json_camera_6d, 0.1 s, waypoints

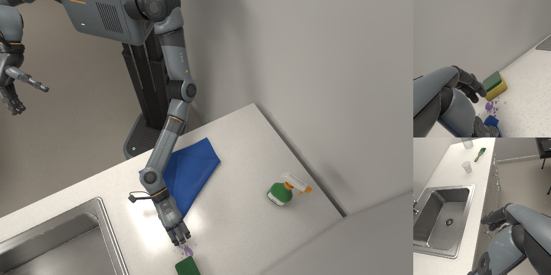R -534 -115 760, 55 76 34, -83 53 15, 96, tips 17 -13 122, 29 106 124, 6 107 125, -18 107 121. L -110 339 884, 24 79 57, -47 -42 78, 53, tips 17 -12 123, 27 -81 125, 6 -81 124, -16 -81 121. Camera 1890, 3 -48 -88
{"right": {"position": [-0.534, -0.115, 0.760], "rotation": [0.069, 0.363, -0.929, -0.832, 0.535, 0.148], "gripper": 0.096, "thumb": [0.017, -0.013, 0.122], "index": [0.029, 0.106, 0.124], "middle": [0.006, 0.107, 0.125], "ring": [-0.018, 0.107, 0.121]}, "left": {"position": [-0.110, 0.339, 0.884], "rotation": [-0.849, 0.452, -0.274, -0.472, -0.416, 0.777], "gripper": 0.053, "thumb": [0.017, -0.012, 0.123], "index": [0.027, -0.081, 0.125], "middle": [0.006, -0.081, 0.124], "ring": [-0.016, -0.081, 0.121]}}

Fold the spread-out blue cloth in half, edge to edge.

{"right": {"position": [-0.534, -0.114, 0.761], "rotation": [0.069, 0.364, -0.929, -0.832, 0.535, 0.148], "gripper": 0.096, "thumb": [0.017, -0.013, 0.122], "index": [0.029, 0.106, 0.124], "middle": [0.006, 0.107, 0.125], "ring": [-0.018, 0.107, 0.121]}, "left": {"position": [-0.103, 0.359, 0.875], "rotation": [-0.846, 0.456, -0.278, -0.486, -0.443, 0.753], "gripper": 0.053, "thumb": [0.017, -0.012, 0.123], "index": [0.027, -0.082, 0.125], "middle": [0.006, -0.083, 0.124], "ring": [-0.016, -0.081, 0.121]}}
